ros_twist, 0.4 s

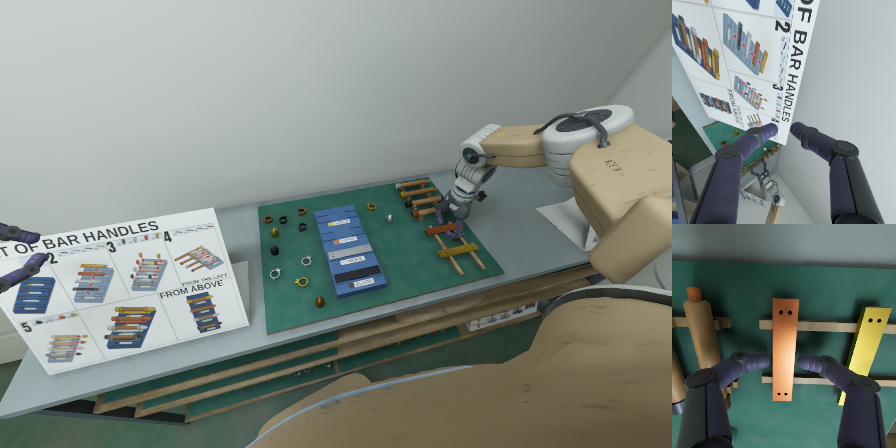R 387 -561 820, 0 0 -100, -98 20 0, 28, tips 0 -23 130, 0 22 131. L 462 271 1130, 55 -51 -67, 77 0 64, 14, tips 0 16 146, 0 -15 147. Base. Head -26 49. Camera 88 -35 1418, 59 -29 -75, -44 -90 0

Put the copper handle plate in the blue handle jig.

right_twist: {linear: {x: 0.000, y: 0.000, z: 0.000}, angular: {x: 0.00, y: 0.00, z: 0.00}}
right_gripper: {position: 0.012}
right_thumb: {thumb_x: 0.000, thumb_y: 0.018, thumb_z: -0.007}
right_index: {index_x: 0.000, index_y: -0.028, index_z: -0.009}
left_twist: {linear: {x: 0.000, y: 0.000, z: 0.000}, angular: {x: 0.00, y: 0.00, z: 0.00}}
left_gripper: {position: 0.014}
left_thumb: {thumb_x: 0.000, thumb_y: 0.000, thumb_z: 0.000}
left_index: {index_x: 0.000, index_y: 0.000, index_z: 0.000}
cmd_vel: {linear: {x: 0.000, y: 0.000}, angular: {z: 0.000}}
head: {pan: 0.00, tilt: 0.00}
